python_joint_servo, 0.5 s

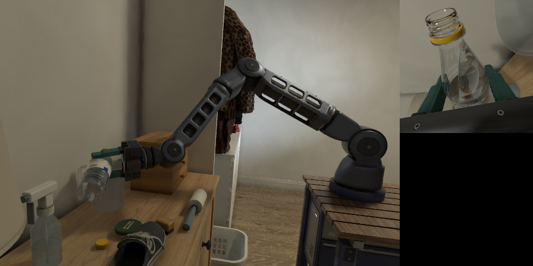R joints 5 59 48 93 -13 -39 45, 1009 406 178, 77 63 -9, 8 -24 -97, 58. Camera 604 1069 406, 17 -97 -16, -98 -18 6
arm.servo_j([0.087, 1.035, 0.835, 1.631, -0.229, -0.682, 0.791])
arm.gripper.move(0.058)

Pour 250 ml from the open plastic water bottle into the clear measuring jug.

arm.servo_j([0.123, 1.080, 0.899, 1.632, -0.271, -0.713, 0.869])
arm.gripper.move(0.053)
